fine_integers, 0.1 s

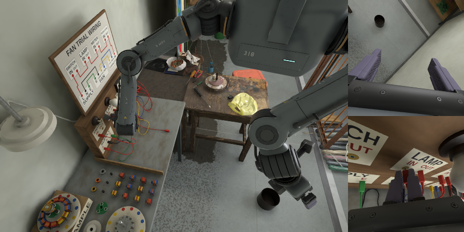R 258 -690 211, -33 -83 -46, -69 -12 71, 12. L 457 153 466, -22 48 -85, 67 71 22, 94. Camera 771 -65 1040, -59 -28 -76, -39 92 -4
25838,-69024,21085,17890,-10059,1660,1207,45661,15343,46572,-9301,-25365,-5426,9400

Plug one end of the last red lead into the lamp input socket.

26252,-70479,21281,17876,-10028,1735,10,45698,15255,46580,-9286,-25376,-5416,9400
